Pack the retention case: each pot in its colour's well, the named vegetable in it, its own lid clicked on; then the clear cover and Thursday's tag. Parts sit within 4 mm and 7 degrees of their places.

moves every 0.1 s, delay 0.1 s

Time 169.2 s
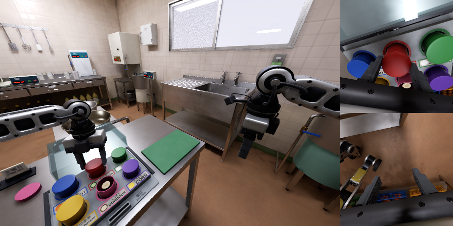C527 R560570318500600500566500575069e615536277 L429595323504599487596500529058e385537272

L500504501507500502500
L500504501508500502500
L500502501506500501500
hold
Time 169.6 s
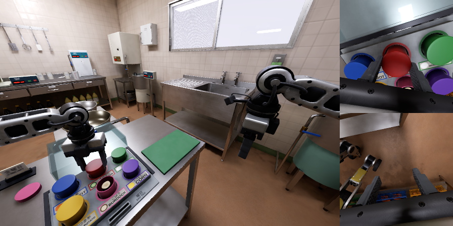C527 R560570318500600500566500575069e615536277 L429597323501600498596500529058e383538269

L500500500
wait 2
L500503500
L500507500
L500508500
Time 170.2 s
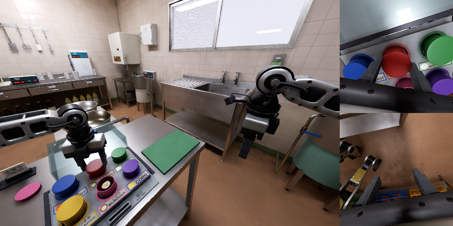C527 R560570318500600500566500575069e615536277 L429597323501600500596499528058e382538269

L500510499
L500512499
L500513499
L500513499499500500500
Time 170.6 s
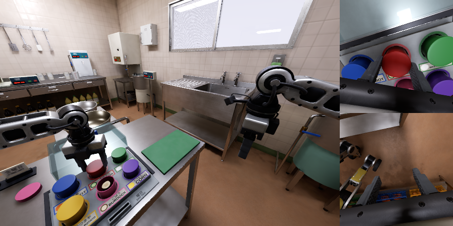C527 R560570318500600500566500575069e615536277 L429598324500600500596500529058e382538269

hold
L500508499
L499503499499500500511
L499502500
L500500500
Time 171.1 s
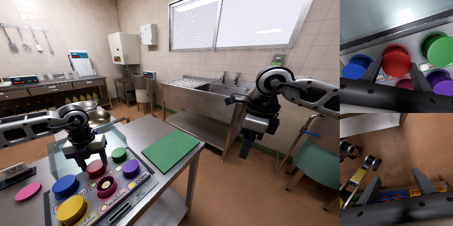C527 R560570318500600500566500575069e615536276 L429598323500600499596500529069e382538269

hold
hold
hold
L500494500
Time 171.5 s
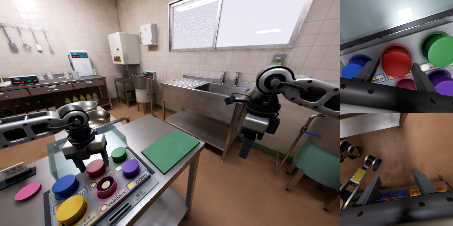C527 R560570318500600500566500575069e615536277 L429598323500600499596500529069e382538269

L499485500
L497473500
L492467498500499500505
L476475493500496500500
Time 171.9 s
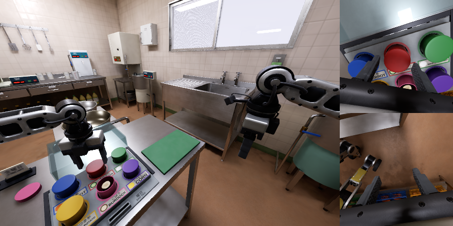C527 R560570318500600500566500575069e615536277 L429591323500600500596500529069e382536268

L459489487500494500500
L450498485500493500500
L449501485500493500500e485501466
L450502486500493500500
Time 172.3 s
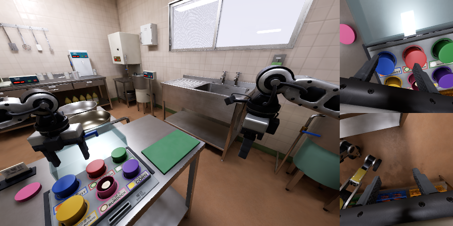C527 R560570318500600500566500575069e615536277 L410585318500600500593500537074e374535253

L451502486500493500500
L451505485500493501500
L452509486500493501500
L460518488500494500500
